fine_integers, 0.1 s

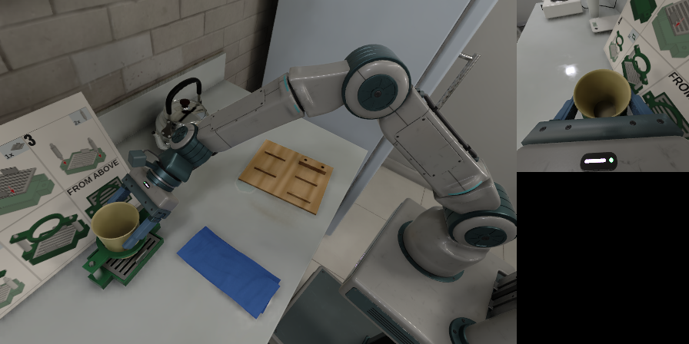R 576 515 112, 3 82 -57, 100 -3 1, 81. Camera 228 601 646, 37 -58 -73, -73 -67 16
57601,51548,11222,-16705,-16312,-8839,8119

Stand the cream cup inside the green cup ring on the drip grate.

57607,51570,10199,-16707,-16312,-8852,7781
